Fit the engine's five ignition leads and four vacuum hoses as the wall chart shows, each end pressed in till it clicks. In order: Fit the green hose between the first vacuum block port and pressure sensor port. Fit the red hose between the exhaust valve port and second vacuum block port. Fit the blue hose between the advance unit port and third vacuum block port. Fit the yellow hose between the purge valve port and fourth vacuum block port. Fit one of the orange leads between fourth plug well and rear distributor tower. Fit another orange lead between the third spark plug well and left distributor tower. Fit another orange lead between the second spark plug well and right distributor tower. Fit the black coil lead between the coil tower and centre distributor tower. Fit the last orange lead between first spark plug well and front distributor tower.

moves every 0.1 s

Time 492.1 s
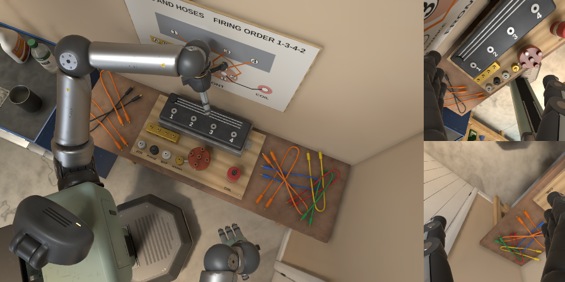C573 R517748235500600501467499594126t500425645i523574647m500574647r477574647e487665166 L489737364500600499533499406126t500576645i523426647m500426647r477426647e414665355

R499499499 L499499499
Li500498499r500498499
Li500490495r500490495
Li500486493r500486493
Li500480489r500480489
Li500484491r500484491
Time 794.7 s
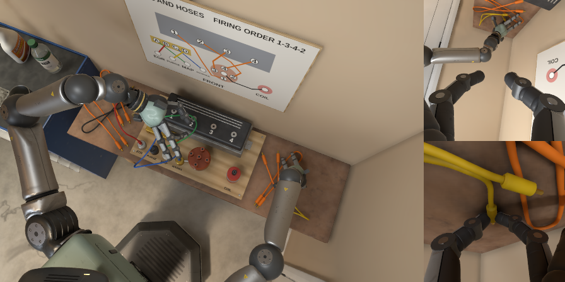C573 R593823307537591520457498590005t500486645i523595635m500508646r477595635e537734229 L479714325573564477522510597026t500523645i523398629m500479646r477398630e360704334

Ri500493505r500493505
Ri500493504
Rt500511496i500496503m500484493
Rt500505498i500501499m500493497r500503498
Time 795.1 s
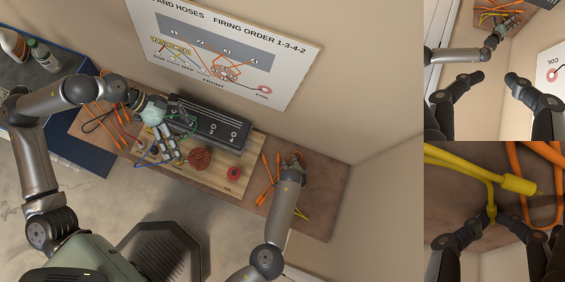C573 R593823307537591520457498590005t500486645i523589640m500508646r477587641e537734228 L479714325573564477522510597026t500523645i523398629m500479646r477398630e360704334

Rt500499500i500504498m500501500r500505496
hold
Rt500499500
Rt500499500m500500499
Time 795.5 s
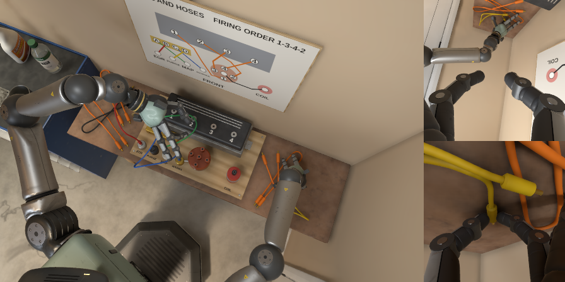C573 R593823307537591520457498590008t500484645i523591639m500510647r477588641e537734228 L479714325573564477522510597026t500523645i523398629m500479646r477398630e360704334

Rt500497500m500502500
Rt500493500i500504497m500508500r500506496
Rt500490500i500507494m500511500r500511492
Rt500489500i500507494m500508500r500509493
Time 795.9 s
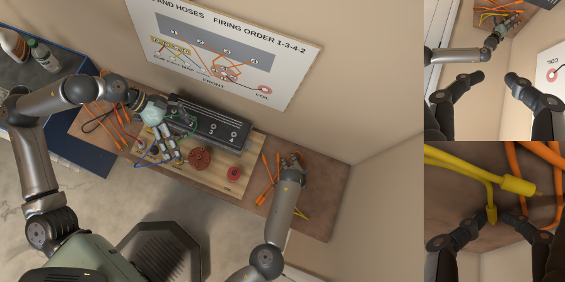C573 R593823307537591520457498590021t500479644i523593637m500517646r477594637e537734228 L479714325573564477522510597026t500523645i523398629m500479646r477398630e360704334

Rt500490500i500507494r500505496
Rr500506495
R500499498i500505496r500507494
R499490498t500497501
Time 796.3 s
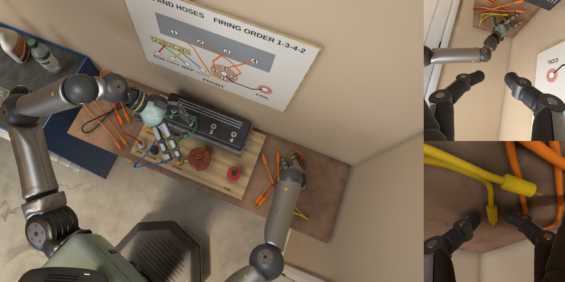C573 R593823307537591519457498590030t500472644i523596635m500520647r477600631e537734228 L479714325573564477522510597026t500523645i523398629m500479646r477398630e360704334

R497478498500498500500
R493472498497487502500t500503501i500504497
R488476497493474504500t500506500i500504497e503479497
R486481496492466505500t500507500i500504497e499482499
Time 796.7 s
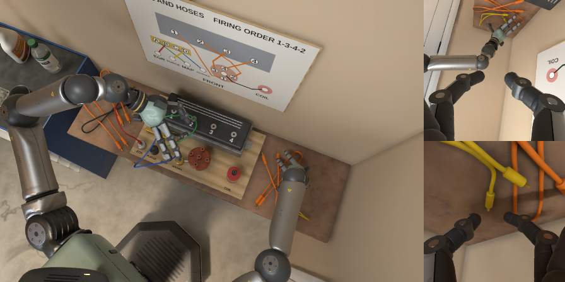C573 R589813306528593522435502576028t500474645i523599632m500520647r477603629e539726225 L479714325573564477522510597026t500523645i523398629m500479646r477398630e360704334

R486485497493464505500i500504496e499486500
R486487497495464505500i500503497e499489500
R486487498496464504500e498491502
R485487497498464504500e497490502
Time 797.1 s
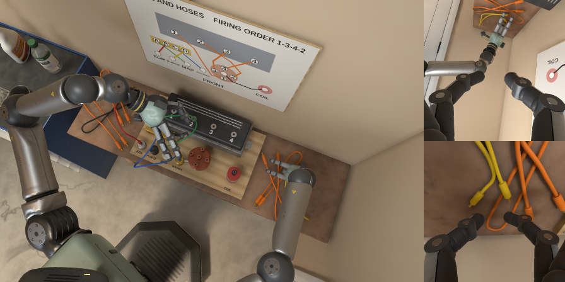C573 R583808306509596525405501531024t500478645i523602629m500520647r477603629e540720224 L479714325573564477522510597026t500523645i523398629m500479646r477398630e360704334

R484485497499466504500
R488489497500477503500
R494496498501491501500
hold
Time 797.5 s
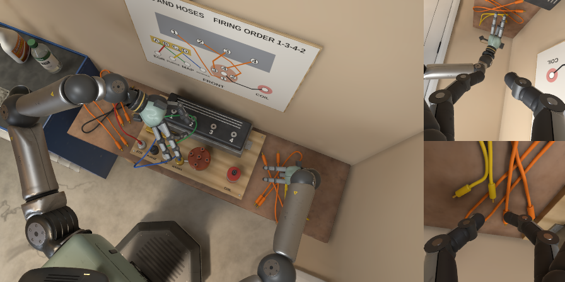C573 R578804306499596527400498504024t500478645i523603629m500520647r477603629e540716223 L479714325573564477522510597026t500523645i523398629m500479646r477398630e360704334

R500499498500500500500
hold
hold
R499511502
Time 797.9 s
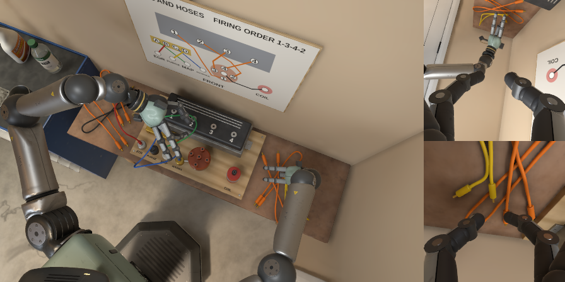C573 R579804306499596527400498504024t500478645i523603629m500520647r477603629e540716223 L479714325573564477522510597026t500523645i523398629m500479646r477398630e360704334

R499522505501500500500
R499526504
R500523503
R500519500
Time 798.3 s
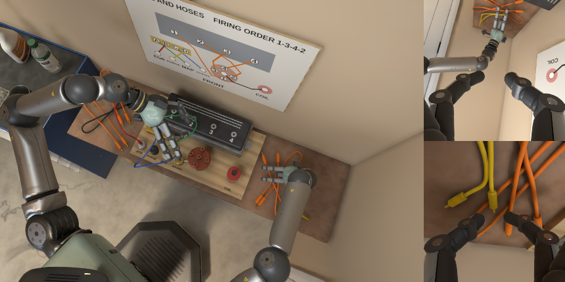C573 R579815308499596527400497504024t500478645i523603629m500520647r477603629e538723226 L479714325573564477522510597026t500523645i523398629m500479646r477398630e360704334

R499516499
R499512498
R499510498
R499508498
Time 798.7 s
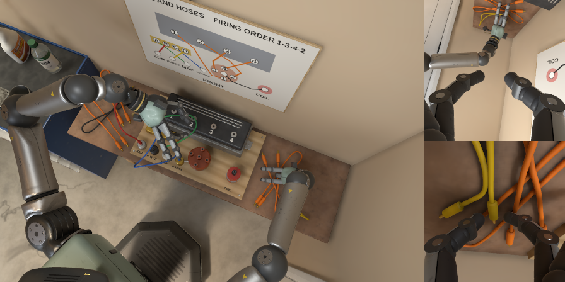C573 R579821308499596527400498504024t500478645i523603629m500520647r477603629e537728228 L479714325573564477522510597026t500523645i523398629m500479646r477398630e360704334

R499508498
hold
R499501498
hold
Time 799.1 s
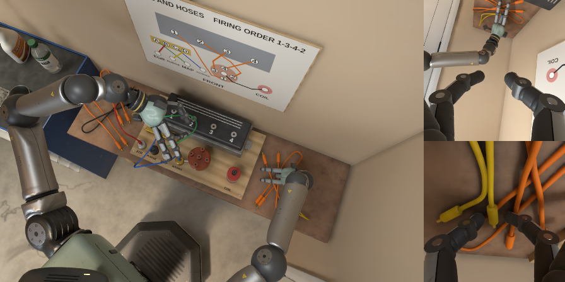C573 R579822308499596527400498504024t500478645i523603629m500520646r477603629e537729228 L479714325573564477522510597026t500523645i523398629m500479646r477398630e360704334

hold
Rt500502500m500499500
R500500497t500505500m500496500
Rt500505500
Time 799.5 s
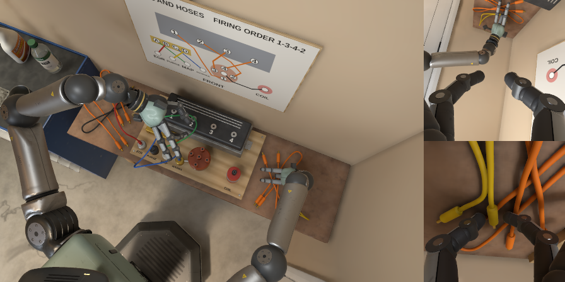C573 R579822308499596527400498504020t500480645i523603629m500518646r477603629e537729228 L479714325573564477522510597026t500523645i523398629m500479646r477398630e360704334

Rt500505500m500496500
Rt500505500m500496500
R499499498t500505500m500496500
Rt500505500m500496500
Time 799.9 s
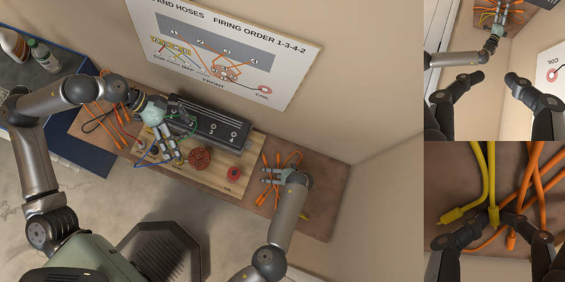C573 R579823308499596527400498504011t500485645i523603629m500514646r477603629e538729227 L479714325573564477522510597026t500523645i523398629m500479646r477398630e360704334

Rt500501500m500496500
Rt500504498i500499501m500494498r500499501
Rt500510496i500495504m500486494r500495504
Rt500516493i500494505m500478489r500494505
